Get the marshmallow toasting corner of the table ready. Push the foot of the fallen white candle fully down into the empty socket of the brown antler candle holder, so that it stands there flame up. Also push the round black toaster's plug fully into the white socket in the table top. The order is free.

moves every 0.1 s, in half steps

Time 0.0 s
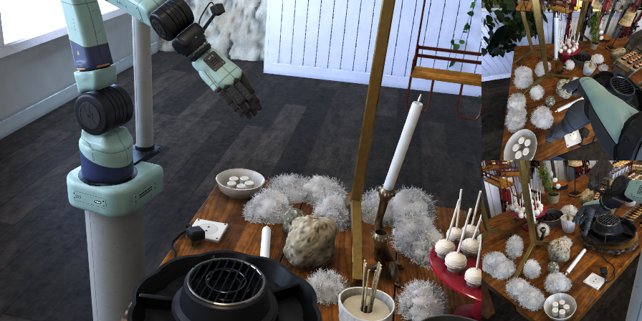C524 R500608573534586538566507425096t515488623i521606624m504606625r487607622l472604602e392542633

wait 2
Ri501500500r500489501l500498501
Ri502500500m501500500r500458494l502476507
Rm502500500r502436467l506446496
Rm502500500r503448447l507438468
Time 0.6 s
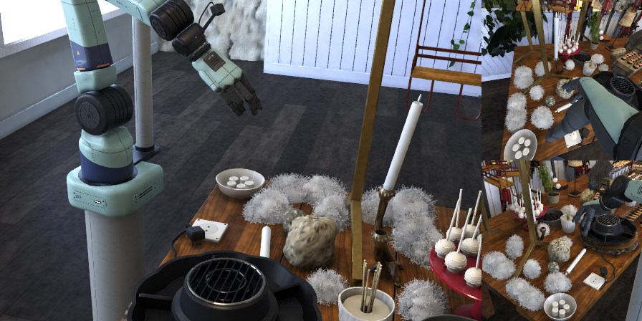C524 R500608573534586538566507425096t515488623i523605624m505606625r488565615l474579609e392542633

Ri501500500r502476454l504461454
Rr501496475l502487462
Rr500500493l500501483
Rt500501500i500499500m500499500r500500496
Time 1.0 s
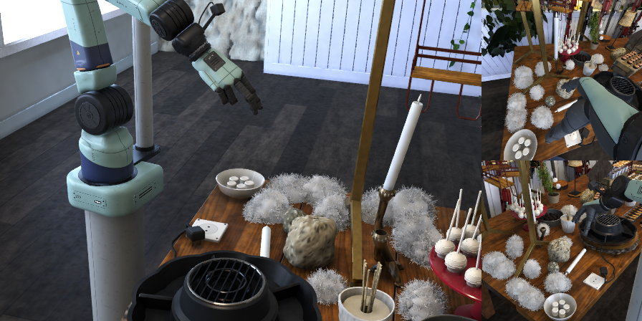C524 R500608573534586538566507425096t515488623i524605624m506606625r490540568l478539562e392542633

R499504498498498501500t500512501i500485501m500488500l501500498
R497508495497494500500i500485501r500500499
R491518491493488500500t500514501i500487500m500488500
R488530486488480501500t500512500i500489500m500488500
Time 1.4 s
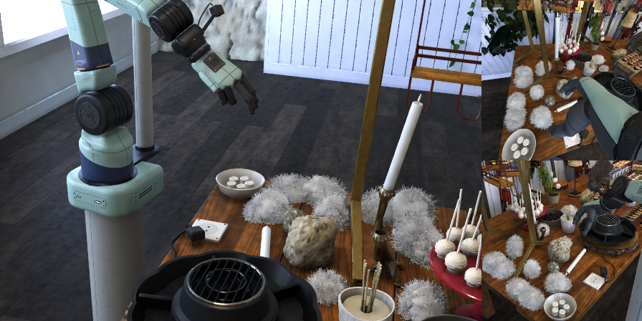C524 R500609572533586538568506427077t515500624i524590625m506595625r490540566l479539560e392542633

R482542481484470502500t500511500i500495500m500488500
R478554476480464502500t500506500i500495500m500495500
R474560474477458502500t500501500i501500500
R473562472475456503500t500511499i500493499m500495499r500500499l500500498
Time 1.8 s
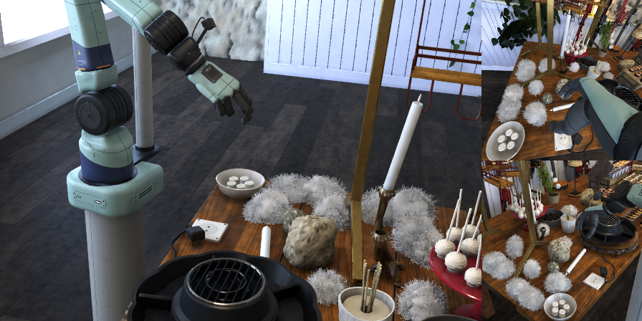C524 R497616569526590535579501439060t515509624i524584625m506585625r490540566l479539560e396542630

R472564471475456503500t500501500i500499500m500499500r500501500l500500499
R472564471475456503500t501514499i499493500m500492499r500501498l500500498
R472566471474456501500t500496500i500502500m500500501r500500501l500500501
R472566471474454501500
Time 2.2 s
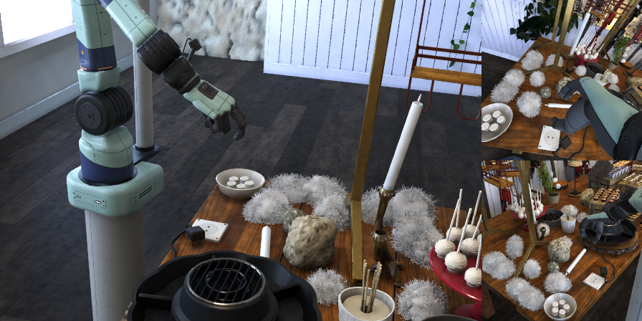C524 R492626564517595528591495460046t516518624i523579625m506580625r490541565l479539559e403541627

R472564471474454501500r500500501
R472564471475454503500
R472564474475456503500m500500499
R470566472475456503500
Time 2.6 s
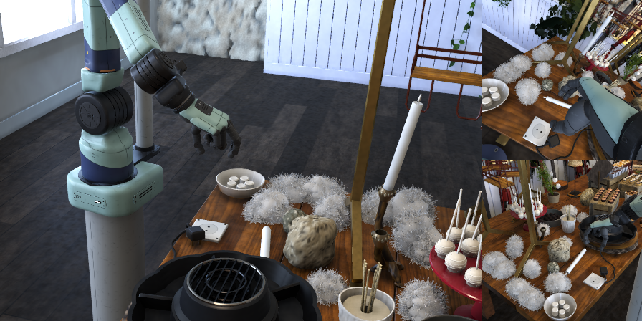C524 R488636559511598518598492484056t515511624i524582625m506582626r490540566l479539560e413540622

R470566472474456501500
R472566474475454503500
R472566474475454503500
R472566474475454503500e562512459
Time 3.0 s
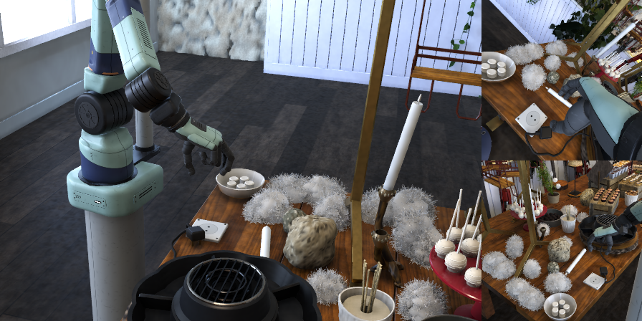C524 R483646555506600507599493508056t515511624i524582625m506582625r490540566l479539560e422541616

R472566474475456503500
R470566472475458503500
R474568474477462502500
R478570476481466501500
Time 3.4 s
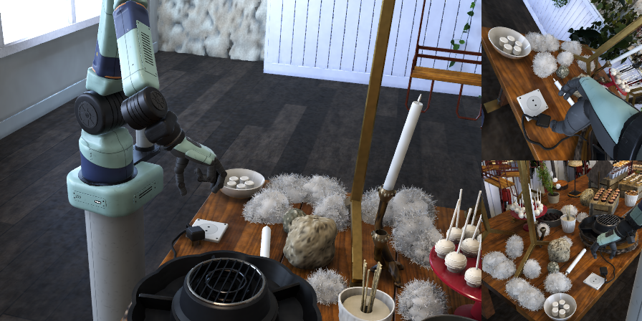C524 R479657550505600495595497531056t515511624i524582625m506582625r490540566l479539560e431544609

R485568482486474500500
R490564485491482501500
R495554489
R498542494
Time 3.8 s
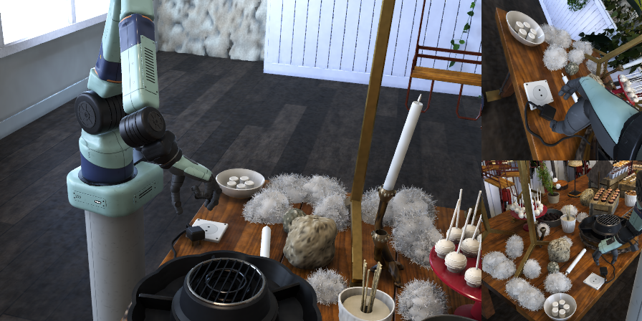C524 R477667547505599489590500543056t515511624i524582625m506582625r490540566l479539560e437547602

R499526496e521510485
hold
hold
R500502500
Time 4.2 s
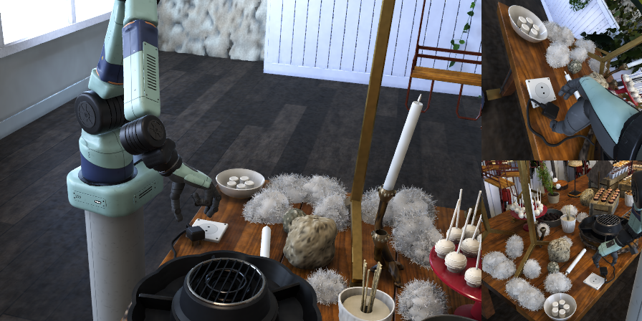C524 R477670547505599489590500543056t515511624i524582625m506582625r490540566l479539560e440548600

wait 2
Rt500502500i500499500m500499500
R502506499t500506500i500497500m500498500
R502512499t501521498i499490500m500491499r500500498l500500498
R503524498497500500500t500507500i500496500m500497500r500500499l500500499
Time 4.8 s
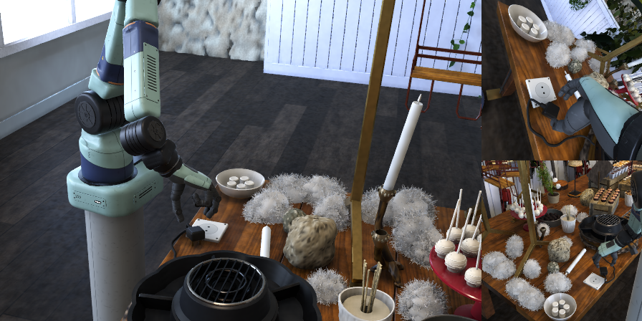C524 R477671547505599489590500543046t515518624i524579625m506579625r490540566l479539560e440548600

R503534498497498500500t501522496i499488499m500489498r500500498l500500498
R505542497t499491501i501502500m500502501r500500501l501500501
R505544497
R505538497
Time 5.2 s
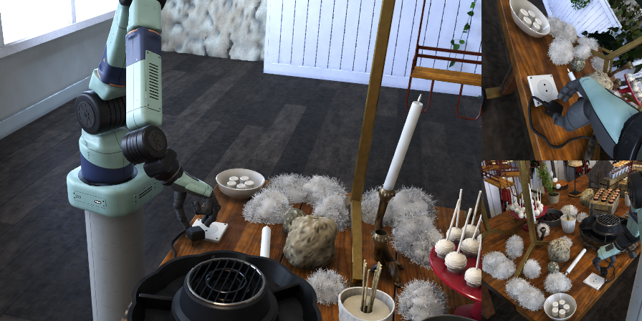C524 R477676546506599488590500544038t515522624i524575625m506576625r490540566l479539559e443551596

R502528496497500500500
hold
R502508499
hold
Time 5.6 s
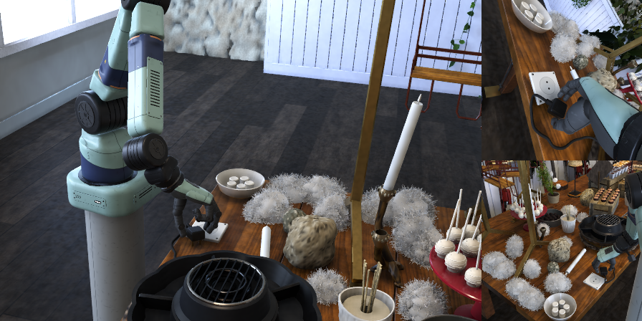C524 R478680546506599487590500544046t514516624i524577625m506578625r490540566l479539559e445552594

Rt501506500i500496500m500495500
hold
Ri500496500m500495500
Rt500504500i500496500m500495500
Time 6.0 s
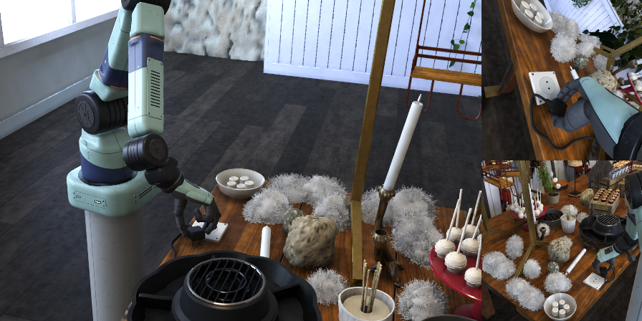C524 R478680546506599487590500544037t515521624i524573625m506573625r490540566l479539559e445552593

Rt500504500i500496500m500495500
Rt499500500i500496500m500495500
Rt500499500i500496501m501500500
Rt501517496i499494499m500492497r500500499l500500499
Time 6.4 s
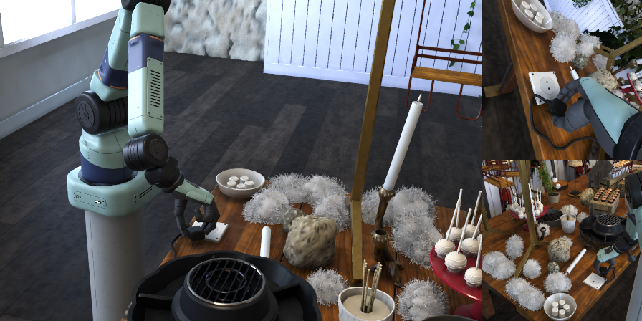C524 R478680546506599487590500544034t515521625i524570625m506570626r490540566l479539559e445552593

Rt504536488i498486496m500485494r500500497l500500497
Rt506547478i497479492m499478490
Rt505544479r500500497
Rt505545479i497477492m498476490r500500497l501501497
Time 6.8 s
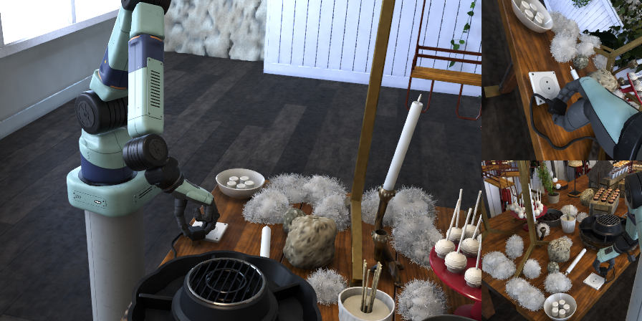C524 R478680546506599487590500544029t516525624i524570625m507570625r490540563l479539557e445552593

Rt505544479m498475489
Rr500500497
Rm500476489r500500497l500500498
hold
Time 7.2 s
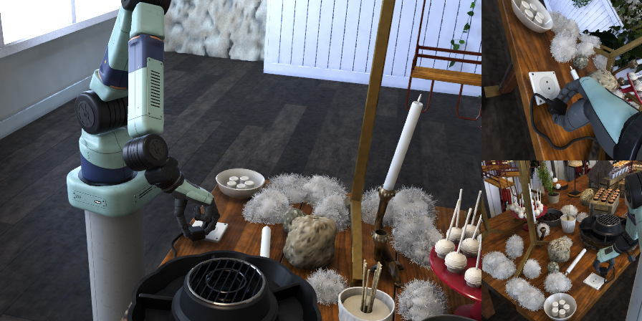C524 R478680546506599487590500544029t515525624i523569625m505569625r490540560l479540554e445552593

Rr500501497l500500498
hold
R498494501500498500500
R500488503500496500500r499501499l500501499
R502476506503490500500
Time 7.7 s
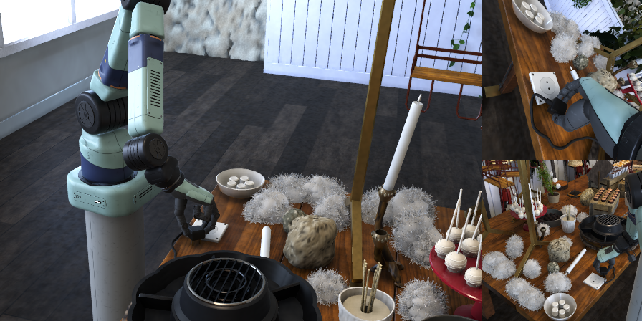C524 R478679546506599487590501544029t515525624i524569625m506569625r490541557l479540552e445552594

R505468511504482502500e498492518
R509468516505470504500r500501499l500501499
R511472522503460505500
R513482525505452507500
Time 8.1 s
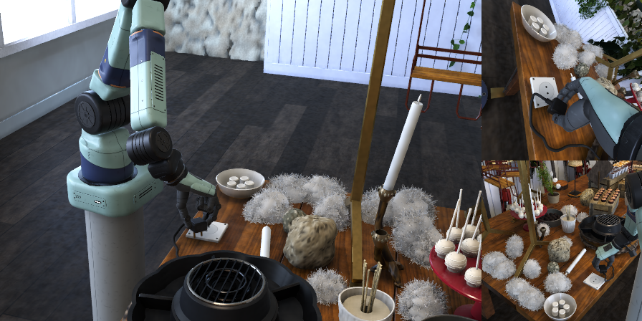C524 R479675548506599490583501556029t515525624i524569625m506569625r490542556l478542551e444551596

R515490528505450507500
R514496530506448508500
R514498530507448507500
R515498528507448507500e530516494
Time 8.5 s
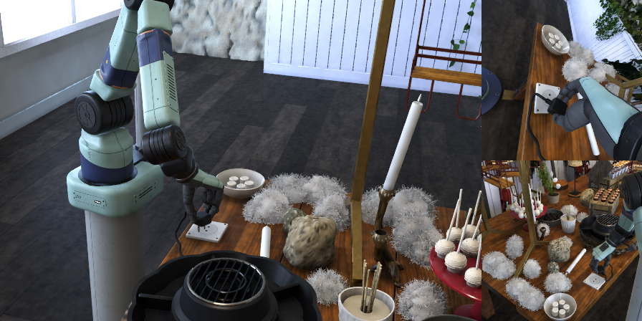C524 R481674553505600494565502576029t515525624i524569625m506569625r490542556l478542551e447552595

R515498528507448507500e532516497
R516500530506448508500
R515500528505450507500
R513506525505456507500
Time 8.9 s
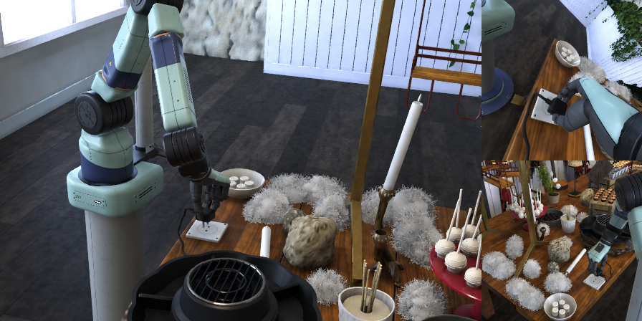C524 R483673557502600498542501591029t515525624i524569625m506569625r490542556l478542551e451555595

R509508520505466504500
R505512514504478502500
R503512508
R502508503501494502500
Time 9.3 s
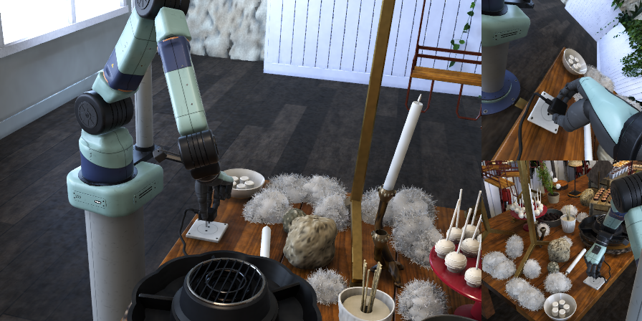C524 R484675560500600500527500596029t516525624i524569625m506569625r490542556l478542551e454557594

R500504500
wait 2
R500500500
hold
Rt504544479m499477490r500501500
hold
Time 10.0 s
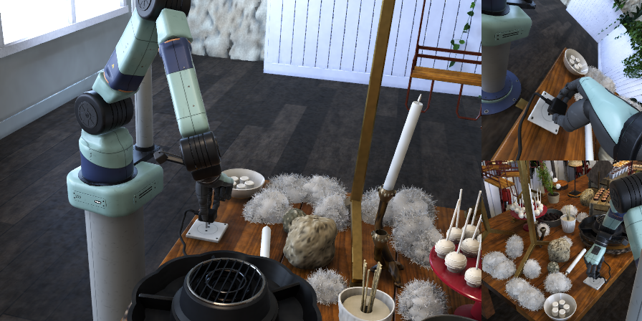C524 R484676560500600500526500597029t515525624i524569625m505569625r490543556l478542551e454557593

hold
R500502500
R500504500
R500508500
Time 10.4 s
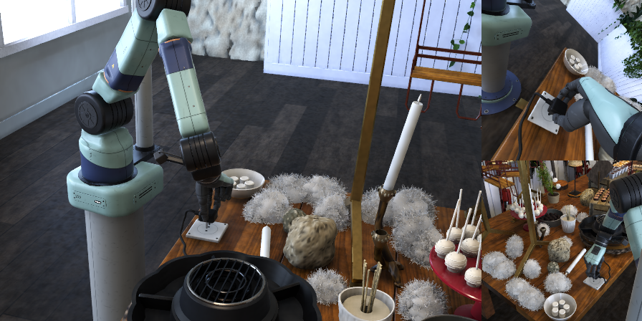C524 R484676560500600500526500597029t515525624i523569625m504569625r490543556l478542551e455557593

R500514500498500501500
R500518500
R500524500
R500528500e517514493
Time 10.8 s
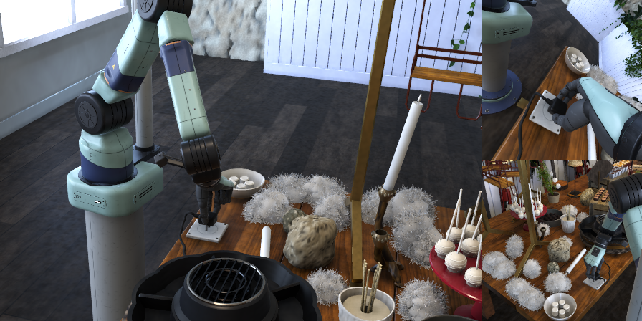C524 R484678560499600500526501597029t515525624i523569625m504569625r490543556l478542551e456558593

R500530500
R500534500
R500534500
R500534500
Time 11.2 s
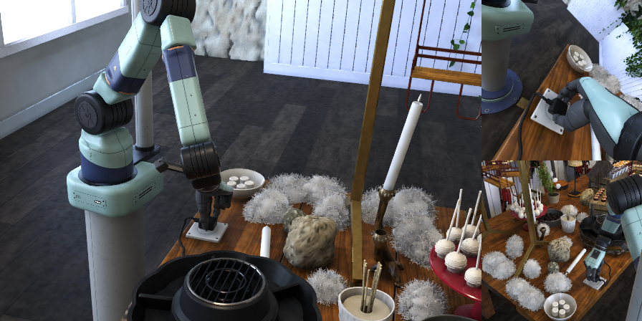C524 R484681560499600500526500597029t514525624i523569625m504569625r490543556l478542551e458560591

R500534500t506545478
R502528499
R502526499
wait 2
R502512499
R502502499t504536486i498483495m501482493
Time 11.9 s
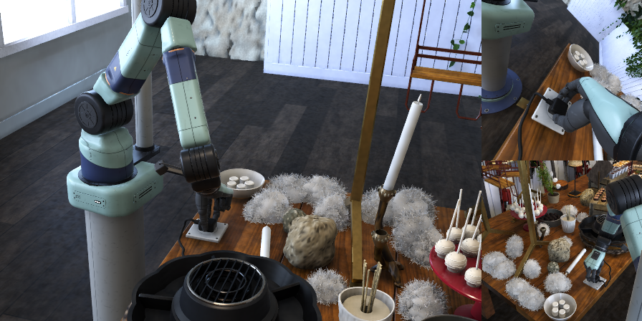C524 R484683560500600500526500597029t515525624i523569625m504569625r490543556l478542551e458560591

R502500499t501513497i499494499m501494498
Rt500499500i500501500m500501500
Rt500497500i500503500m499503500
R500502500t500495500i500505500m499504500
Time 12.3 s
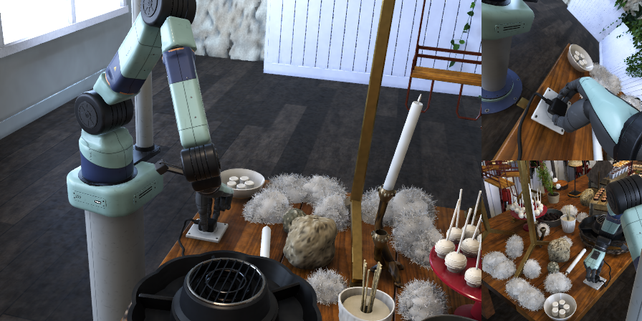C524 R484682560499600500526500597034t515522624i523571625m505571625r490543556l478542551e458560591

Rt500491500i500509500m500508500r500498503l500499504
Rt500494500i500507500m501507500r500497504l500499503
Rt500497500i500501500m502502500r500499505l501498506
R500498500i500499500m501500500r500499503l500499503
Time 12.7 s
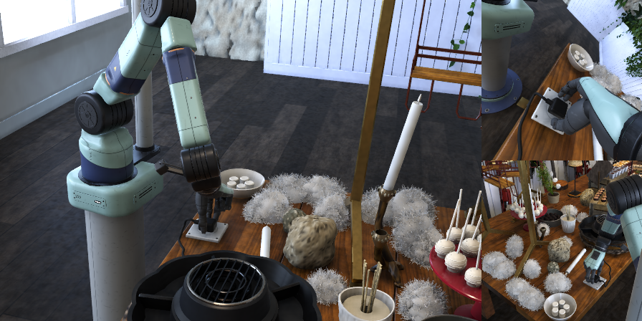C524 R484683560499600500526501597048t515515624i523579625m505578625r490541560l478540554e458560591

R500490500m501499500
R502480499500502500500r500500502l500500502
R504468495499504498500r500500502e489486515
R509460491499510498500t500505500i500496500m500496500r500500504l501499503e485484518
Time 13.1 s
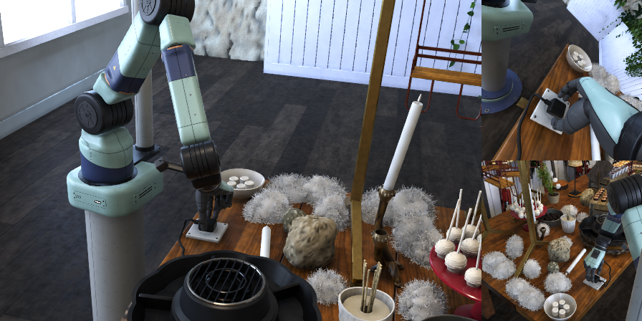C524 R484680560499600499527501596046t515516624i523577625m506577625r490541563l478540557e456559592

R516458484500520497500t501512499i500495500m500495499r500500502l501500501e484484516
R524460478499528496500t500504500i500497500m500497500r500500503l501500502
R531472471499538496500t501514498i500493499m500493499r499500500l501500500
R537482466498544494500t500497501i501500500m500500501r500500501l500500501
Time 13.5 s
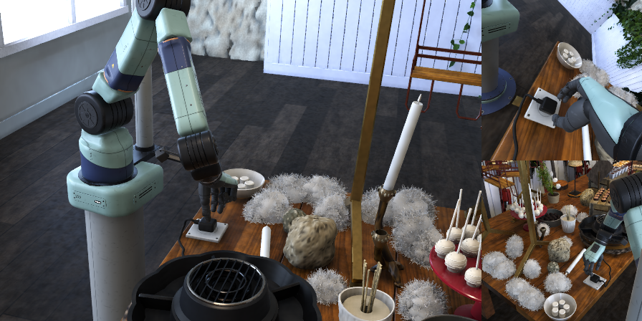C524 R487674557501600499539501592033t515524624i523572625m506572625r490541566l479539559e454557594

R541490461498550494500
R543494460497552492500i500503501
R543496460497552492500e501500502
R543496460497552492500
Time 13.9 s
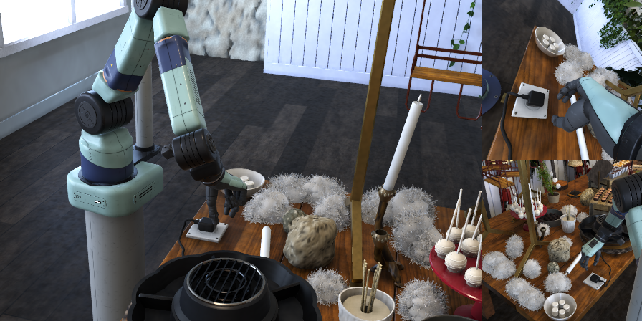C524 R494673551504600497562500579037t515521625i524573626m506573625r490541566l479539560e453557593

R543496460495552493500
R542496458495554493500
R543496460495554493500
R543496460497552492500
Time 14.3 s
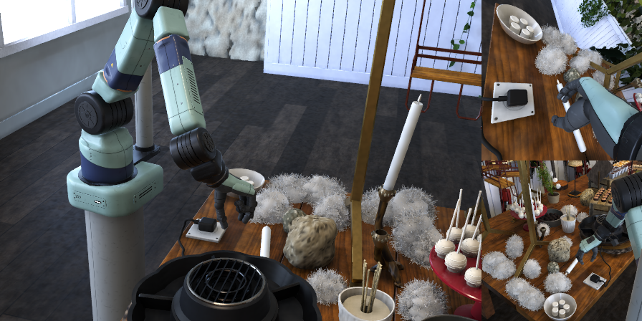C524 R501673545506600494581499558037t515521625i523573626m506573625r490541566l479539560e453556594

R543496460498552494500e504500509
R543496460498552494500e508500511
R543496460497552492500e509500513
R544496462497552492500
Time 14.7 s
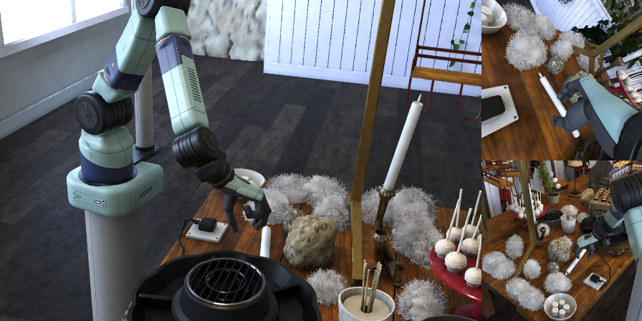C524 R508672538507599491594496534037t515521625i523573626m506573625r490541566l479539560e454556595

R543496460495552493500
R541498461495552493500
R539506465497546495500
R532516470497540495500
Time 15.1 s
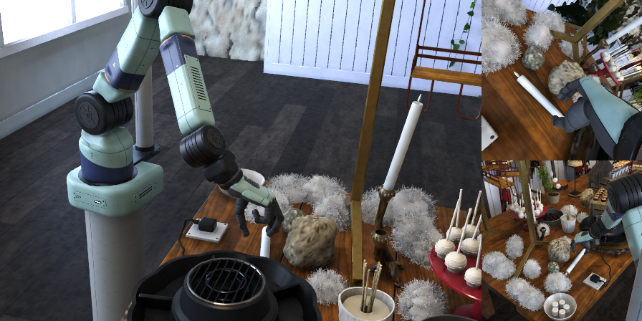C524 R514672532507599488600493507037t515521625i523573626m506573625r490541566l479539560e456557597

R525526477498530497500
R517532486498522497500
R510534493
R505530497
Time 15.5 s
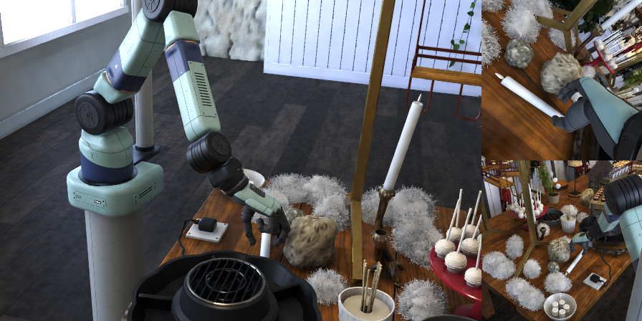C524 R517676529507599486599492493037t515521625i523573626m506573625r490541566l479539560e458559595

hold
hold
hold
hold
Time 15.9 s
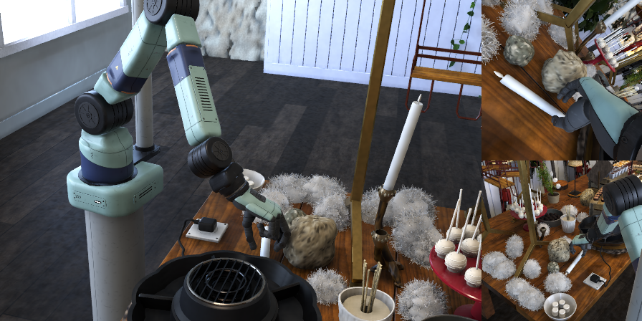C524 R518678529507599485599492492037t515521625i523573626m506573625r490541566l479539560e459560594

hold
R498506497e507506500
R495512493t500502500i500498500m500499500
R495522489
R495530489
